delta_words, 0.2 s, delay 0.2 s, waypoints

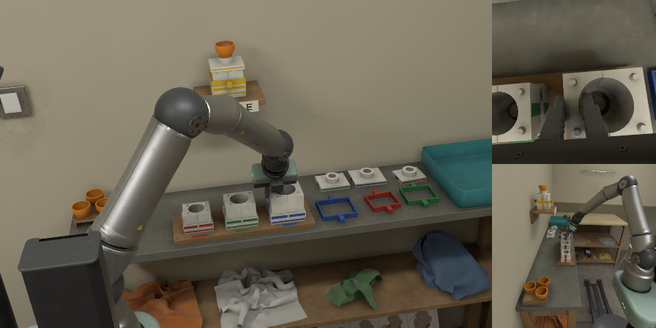R 24 846 1351, -6 88 47, 99 0 14, 19. Base. Camera 936, -3 49 87, 100 6 0

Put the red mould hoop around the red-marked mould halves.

R up 4 near 2 ccw 1 open 11 B500501500
